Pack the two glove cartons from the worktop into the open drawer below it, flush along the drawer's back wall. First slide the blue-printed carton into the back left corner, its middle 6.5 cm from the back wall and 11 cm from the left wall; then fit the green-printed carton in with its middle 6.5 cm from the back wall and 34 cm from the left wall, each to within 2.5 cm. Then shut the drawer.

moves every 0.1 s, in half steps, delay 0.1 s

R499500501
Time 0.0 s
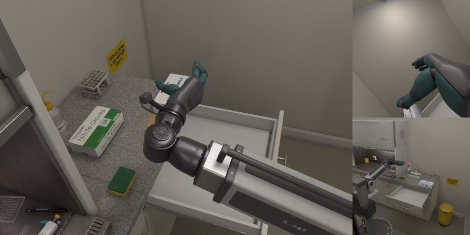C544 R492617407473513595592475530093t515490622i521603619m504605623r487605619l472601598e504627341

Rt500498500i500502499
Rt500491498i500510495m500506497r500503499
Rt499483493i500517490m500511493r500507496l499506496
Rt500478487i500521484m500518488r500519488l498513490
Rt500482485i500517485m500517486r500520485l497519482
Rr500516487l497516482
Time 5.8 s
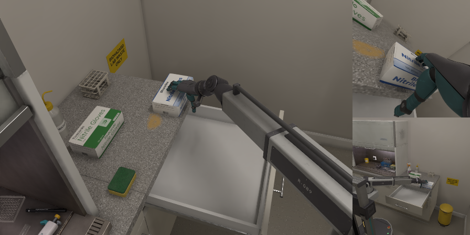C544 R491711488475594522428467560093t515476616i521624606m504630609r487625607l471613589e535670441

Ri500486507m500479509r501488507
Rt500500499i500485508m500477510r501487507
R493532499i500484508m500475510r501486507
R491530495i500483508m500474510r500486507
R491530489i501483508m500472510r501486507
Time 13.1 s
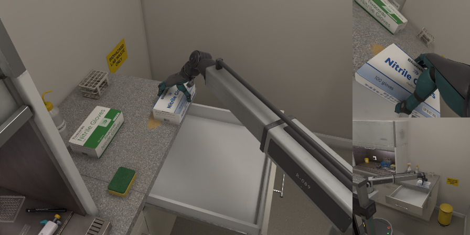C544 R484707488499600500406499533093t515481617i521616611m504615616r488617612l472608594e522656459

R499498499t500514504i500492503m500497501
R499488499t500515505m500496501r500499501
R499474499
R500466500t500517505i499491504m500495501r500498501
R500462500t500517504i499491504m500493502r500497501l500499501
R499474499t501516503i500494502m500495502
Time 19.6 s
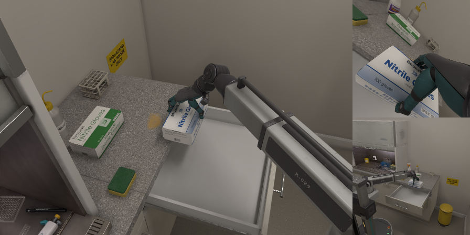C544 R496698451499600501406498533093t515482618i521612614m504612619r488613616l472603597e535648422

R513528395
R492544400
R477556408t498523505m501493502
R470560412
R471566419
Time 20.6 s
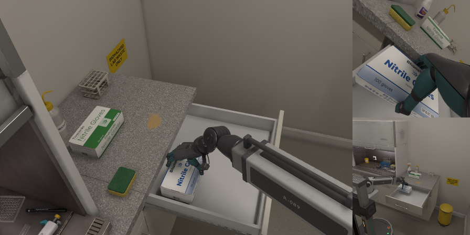C544 R492729408499600500406499533093t515482618i521612614m505612619r488613616l472603597e535673383

R500554500
R500538500
R500522500
R500508500
hold
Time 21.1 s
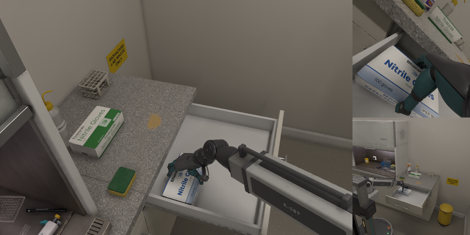C544 R492742408499600501406499533093t515481618i521612614m505612619r488613616l472603597e534684383

hold
R499508501t500518505i500490504m500495501r501497501
Rt499506502i500497501m500498500r500499500
R497506500t500499500i500500499m500501500r499500500
R497500500t499500500i500500499r500501500l500501499
R499482501t498500499i499500500m500500499l500502499
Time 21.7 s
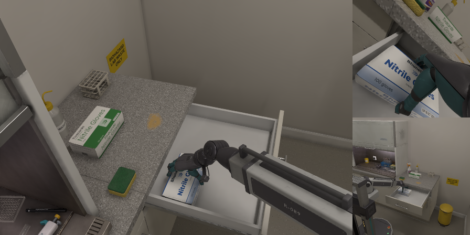C544 R492743408498600501406498533093t515480618i521614613m504614618r488615614l472603597e534685383

R503468500499498499500t501499499i500500501m500500499r500500499
R520468496500490503500t500497498i500502499m500502498r500502498l500503498
R538480494500482506500t501493497i500506496m500506496r500505496l500506495
R559494492499474507500t500493495i500507494m500508494r500507495l500509492
R573504489499468507500t500496497i500504496r500506495
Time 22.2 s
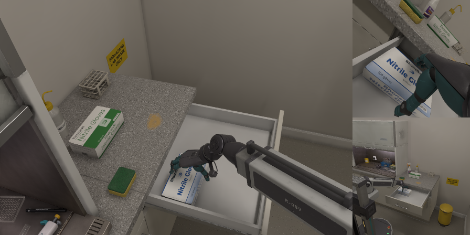C544 R498737407496600500403496524093t515475615i521618610m504618615r488618612l472609593e539680384

R580506487499464510500l499505495
R580506487499462510500l499504496
R580506487499462510500
R580508487499464510500t502495497
R576508488499466507500
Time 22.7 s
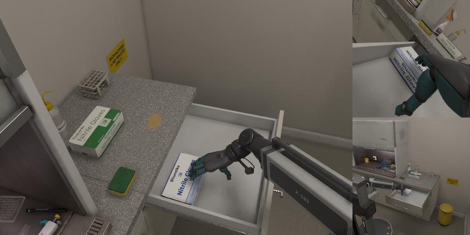C544 R519738404486599498401485491093t514478616i521621607m504623611r488623608l471617585e559683388

R563514490499472507500
R539538496499482504500
R515560498t500500498
R492556500t500500499
R475538504499502499500
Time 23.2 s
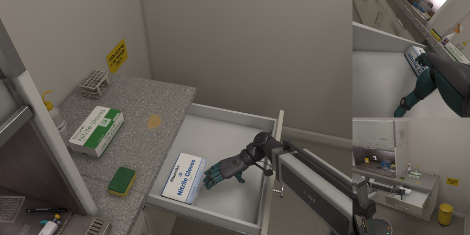C544 R530747402481598495405480475093t515472612i521621607m504623611r488623608l470617585e571691393

R459520506500508500500
R447506508500514500500
R437500510499518501500r498501500
R433500511500520503500
R432500508502522504500r498503499
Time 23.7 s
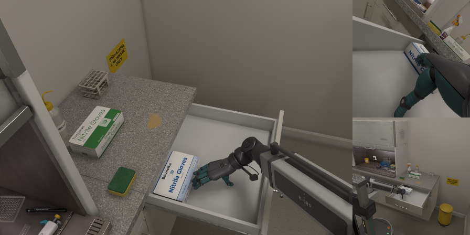C544 R517750404480598496403480485093t515472611i521621607m504623611r488621609l470617585e562696392

R435500508502520504500
R448500506500514503500r498503498
R459500506
R470500505
R475500504r499503498
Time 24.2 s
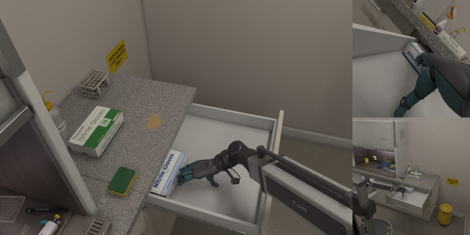C544 R503750406478598499403478497093t515472611i521621607m504623611r487622609l470617585e552697390

hold
R493502502500500500500r500506496
Rr500507496
R497500500r500508495
R500498500t500500502i500499501m500499501r500504498l501498502
R508482497t500505504i500496504m500496504r500499501l501496504
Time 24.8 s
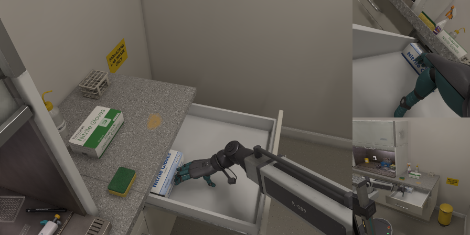C544 R501750406477597499403477498093t515472611i521621607m504623611r487620610l470617585e550697391

R517462497t500506505i500498501m500499501r500498502
R526434502500502500500t500511506i500495502m500497501
R526414510t501519508i500491504m500494502
R521402522501504501500t500497498i500499501m500498501
R514398535503506500500t500495497
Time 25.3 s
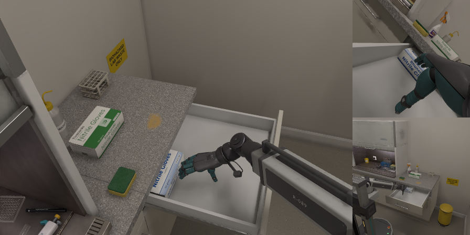C544 R506737406477597500403477498093t515484620i521614611m504618614r488618611l471614589e554686390

R510396539501506499500t500502501i500499501m500498501
R503396541500508500500t500496498i500501500m500501500
R480404542501510501500t500495497i500502499
R451416542501512501500
R421442536500514503500
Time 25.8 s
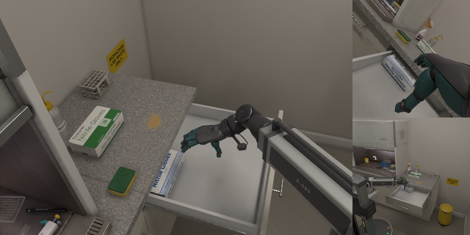C544 R507710416477597503403477505093t515480617i521615612m504617615r488618611l471614589e555664395

R399466529500514503500
R389484526500514503500
R388492521501516501500
R386494520501516501500
R386494520500514503500
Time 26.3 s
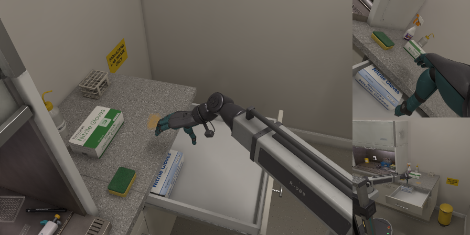C544 R482700424477597506404476517093t514477616i521617611m504618615r488618611l471614589e534657399

R385496522500514503500
R385496522500516503500
R386496520500516503500
R386496520501514501500
R385496519501514501500
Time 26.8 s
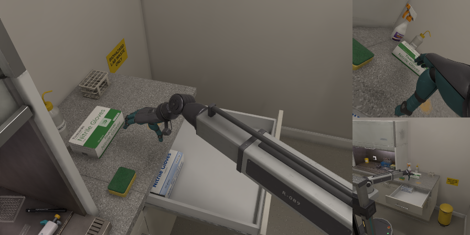C544 R452699430477597508408476531093t514477616i521617611m504618615r488618611l471614589e507656402

R386496520502514504500
R390494519502514504500
R396496518501514501500
R418498515501512501500
R441498511501508501500
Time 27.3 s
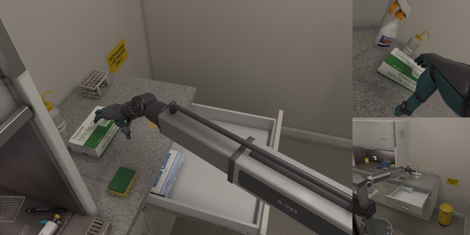C544 R423697436477597511413475542093t514477616i521617611m504618615r488618611l471614589e479655405

R470498505
hold
hold
R499502501
R499502501
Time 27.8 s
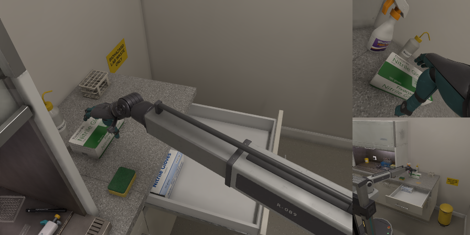C544 R415697437477597512415474545093t514477616i521617611m504618615r488618611l471614589e471655405

hold
hold
R501500501
hold
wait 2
R504516504
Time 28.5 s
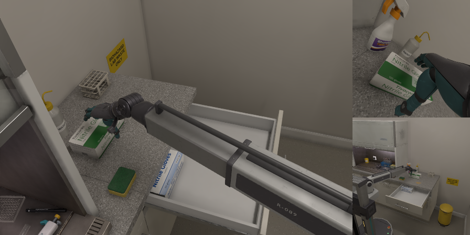C544 R416697437477597513415474545093t514477616i521617611m504618615r488618611l471614589e471655405

R507534507
R507546507
R504550501
R501546501
R500542500
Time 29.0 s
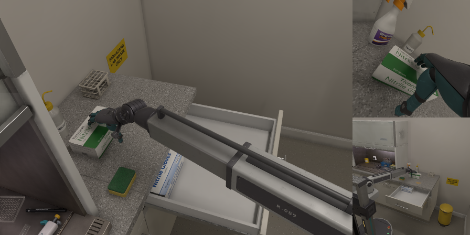C544 R417706438477597513415474545093t514477616i521617611m504618615r488618611l471614589e473662406

R500538500
R497542500497500497500i500498501m499495503
R497540500m499492505
R496534502i500494504r500495503
Ri501492505m499488507r500493504
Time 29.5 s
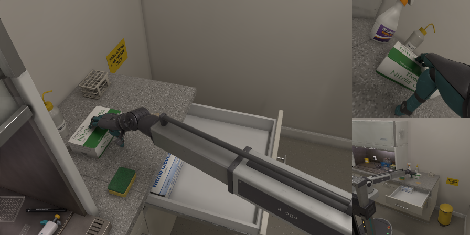C544 R418711438473595516416469545093t514477616i521622607m504627610r487623608l471614589e474669405

Ri501490506m500486507r500492505
Ri501489506m500484508r500491505
R500532503i501488506m500482508r500491505
R503534503i501487506m499480508r500490505
R507534501m499479509r500489505
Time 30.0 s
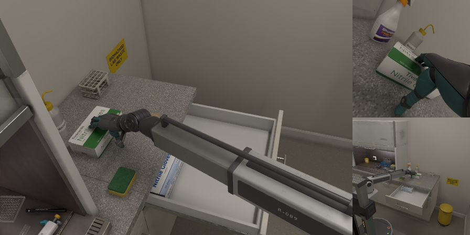C544 R417711438471594517417467544093t515477615i521622608m504626611r487622609l471614589e475670405

R513534501i500485507m499477509r500489506
R522534496i500484507m499475510r500488506
R535532492i500483508m499472510r500487507
R548530487i500481509m498469511r500485507
R553530484i500480509m498467511r500484507
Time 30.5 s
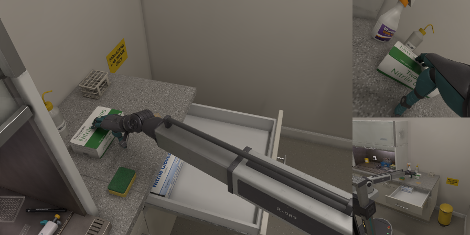C544 R421711437471594517416467544093t515477615i522622608m505628611r488623609l471614589e478670404

R550532484i500480509m498466510r500484507
R539530487i500480508m499466509
R524518492i500480508m499465509r501486507
R511502497i500480508m499464508r501486506
R504478498m499466506
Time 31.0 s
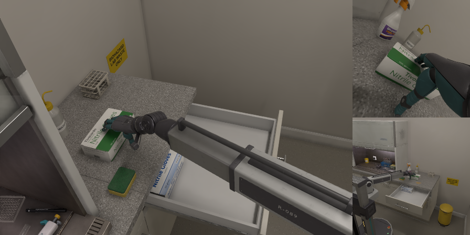C544 R431710434472594517416467544093t515477616i521616611m504622614r487617612l471614589e488668400

R500458500i500487504m499470504r501493503
R488450510494496486500i500496501r500504499
R471450520495492485500i500511496m500502500r500511496
R454460529495486482500i500516494m501521497r499511495
R449472532495484482500m501525496
